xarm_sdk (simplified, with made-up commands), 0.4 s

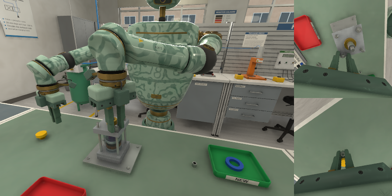R 476 -359 58, -1 -1 -100, 27 96 -1, 12. L 566 -44 140, 0 0 -100, -86 51 0, 21. Base. Camera 858 111 351, -91 -21 -37, -24 97 2
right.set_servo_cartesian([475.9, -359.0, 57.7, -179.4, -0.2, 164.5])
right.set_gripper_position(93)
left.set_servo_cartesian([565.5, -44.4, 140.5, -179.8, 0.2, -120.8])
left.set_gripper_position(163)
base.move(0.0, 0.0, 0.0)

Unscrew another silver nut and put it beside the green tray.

right.set_servo_cartesian([476.2, -359.0, 57.8, -179.4, -0.2, 164.5])
right.set_gripper_position(0)
left.set_servo_cartesian([565.2, -44.9, 139.5, -179.7, 0.2, -120.8])
left.set_gripper_position(0)
base.move(0.0, 0.1, 0.0)
